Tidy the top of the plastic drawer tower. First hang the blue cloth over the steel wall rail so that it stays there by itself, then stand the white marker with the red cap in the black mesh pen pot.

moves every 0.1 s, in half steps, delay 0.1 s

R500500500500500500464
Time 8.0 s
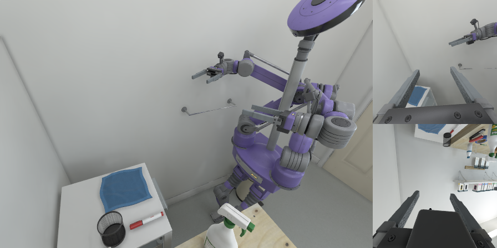C534 R520575450433510426574494433080e658590466 L559574382423511563564516575080e657576433

R498502498502498500500
R495506493503496503500
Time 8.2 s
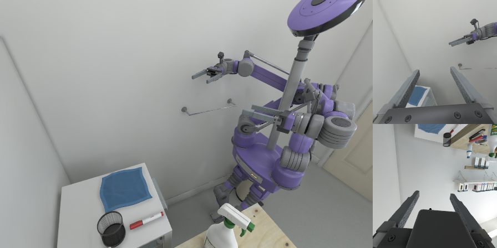C534 R520575450434511426574494433079e657590466 L559574382423511563564516575080e657576433

R489516483508492508500
R483524474514488511500
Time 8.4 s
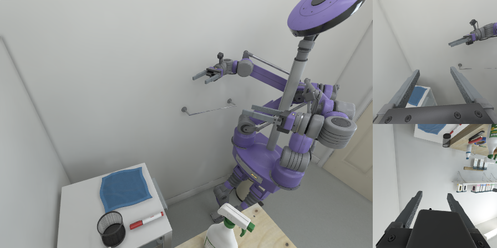C534 R519577449435511424576498435050e657589468 L559574382423511563564516575080e657576433

R477530466519484515500
R474536459523482517500
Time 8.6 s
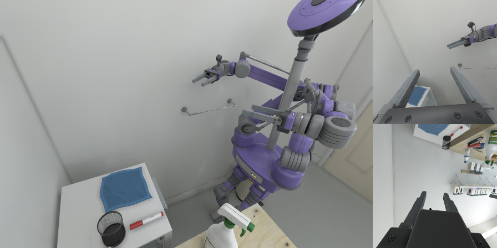C534 R517580445439513421580507440044e655586473 L559574382423511563564516575080e657576433

R473540457525480518500
R473542457527480518500
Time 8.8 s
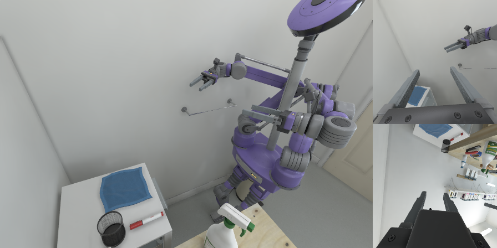C534 R514585440444516418583518447044e651583477 L559574382423511563564516575080e657576433

R470540459527480518500
R470540459525480518500
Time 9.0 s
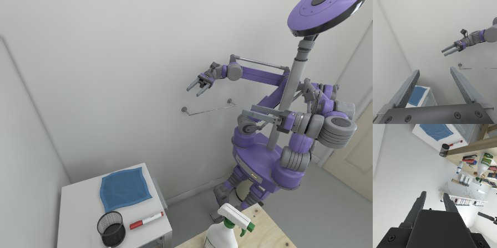C534 R511589435449520416585529456044e646580481 L559574382423511563564516575080e657576433

R473542457525480518500
R473542457524478520500
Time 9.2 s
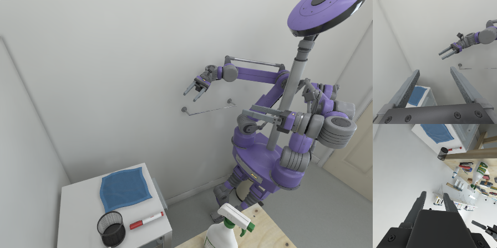C534 R507594431454525415586538465044e640578484 L559574382423511563564516575080e657576433

R472540459524478520500
R472542461525480518500
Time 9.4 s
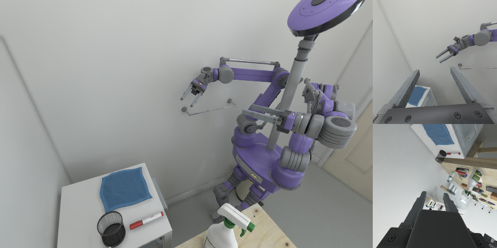C534 R504598426460529413585548477044e633576485 L559574382423511563564516575080e657576433

R472542461527480518500
R472542459527480518500
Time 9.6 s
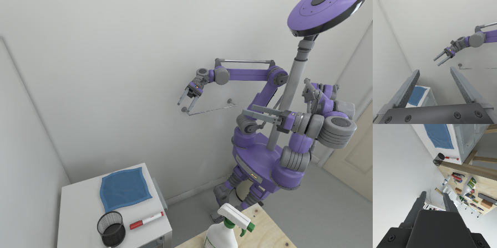C534 R502602423463534413583553485044e630575486 L559574382423511563564516575080e657576433

R470540459525480518500
R470540460525480518500
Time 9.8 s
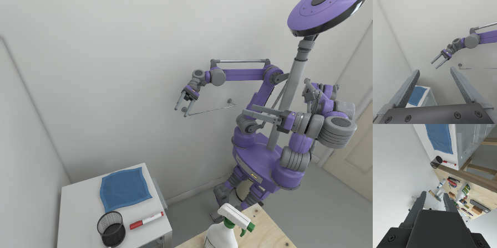C534 R498607417468541415579561500044e621574487 L559574382423511563564516575080e657576433

R470542460525480518500
R472542461524480520500
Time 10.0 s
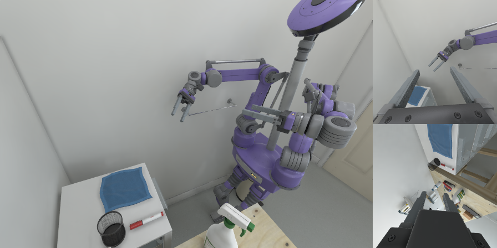C534 R495612412472547416574566512044e614573486 L559574382423511563564516575080e657576433

R472542461524480520500
R470542460525480518500
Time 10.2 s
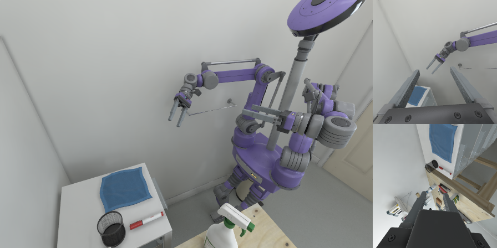C534 R492617408474552419567570524044e608574485 L559574382423511563564516575080e657576433

R470542460525480518500
R469540462525480518500
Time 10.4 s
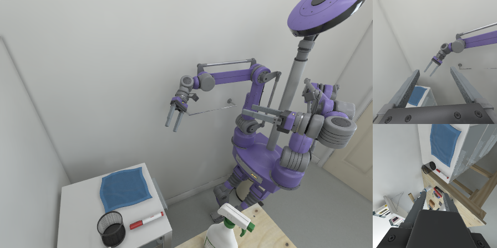C534 R488621404477558422560572535044e602574484 L559574382423511563564516575080e657576433

R469540462526480520500
R469540462526478520500
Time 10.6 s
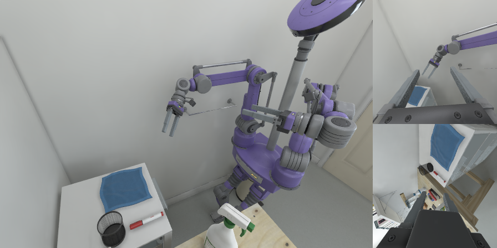C534 R485626400478564426552572547044e596575481 L559574382423511563564516575080e657576433

R469542462525478518500
R469542462525480518500
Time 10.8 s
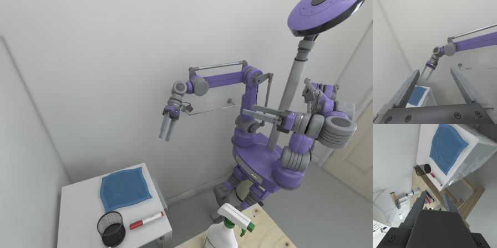C534 R481630395480569431542570558044e590577479 L559574382423511563564516575080e657576433

R468540462524480520500
R468540462524480520500
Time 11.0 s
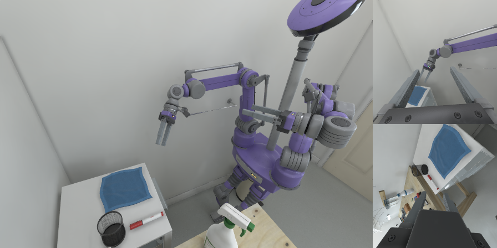C534 R478635391479574436532567567044e585579475 L559574382423511563564516575080e657576433

R468540462525480518500
R468540462525480518500
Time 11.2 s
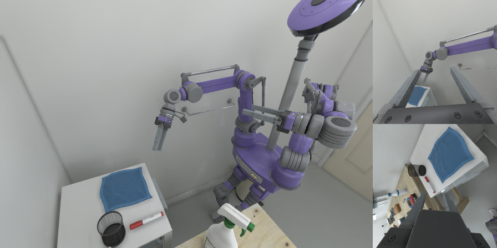C534 R474639387479578441522562575044e579582472 L559574382423511563564516575080e657576433

R468540462524480520500
R469540462524480520500
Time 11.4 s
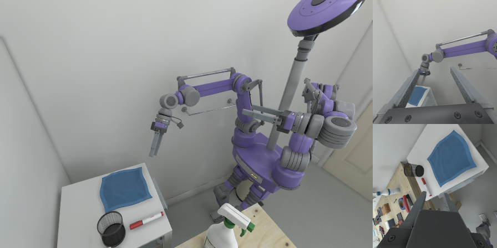C534 R471644383477582447511556582044e575585468 L559574382423511563564516575080e657576433

R467540464524480520500
R467538464524480520500
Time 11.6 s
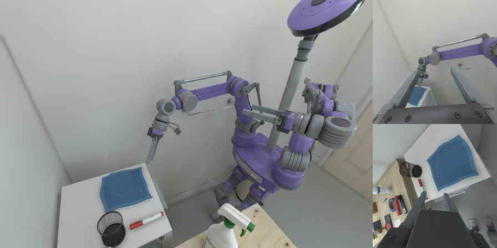C534 R468647380476584452504550586044e572587466 L559574382423511563564516575080e657576433

R466538462525480518500
R465538464525480518500
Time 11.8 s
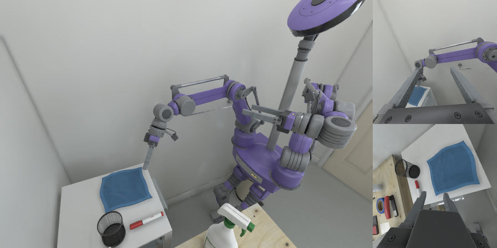C534 R463653375473587459491540591044e566594459 L559574382423511563564516575080e657576433

R465540464524480520500
R465542464524480520500
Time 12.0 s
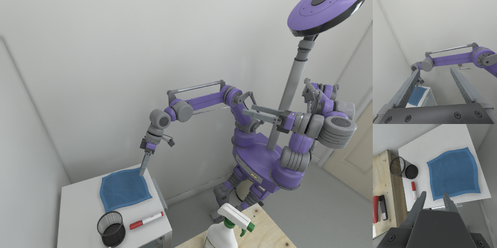C534 R459657371469589465481530593044e562599454 L559574382423511563564516575080e657576433

R463548463524480520500
R459552462524480520500
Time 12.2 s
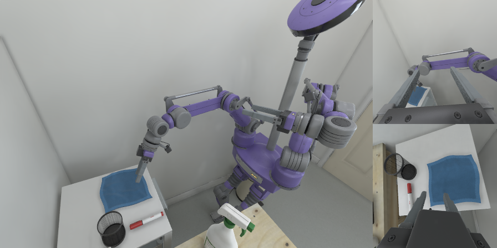C534 R455662367465589471472520594044e559606449 L559574382423511563564516575080e657576433

R460552467523482517500
R465550472519484515500
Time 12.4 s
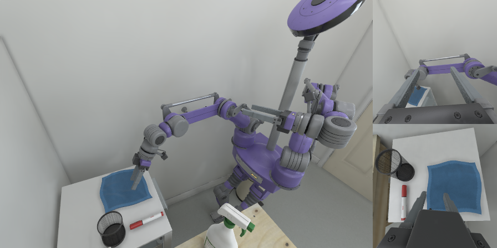C534 R452667363462589475466511593044e557610446 L559574382423511563564516575080e657576433

R474540480514488511500
R482526488508494508500
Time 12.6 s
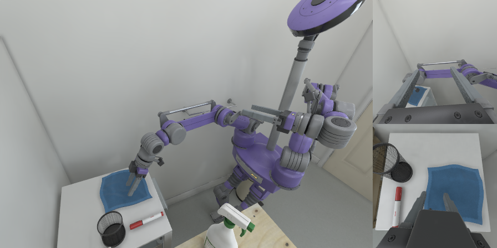C534 R448673360459589479459502591044e553622440 L559574382423511563564516575080e657576433

R491512494
hold
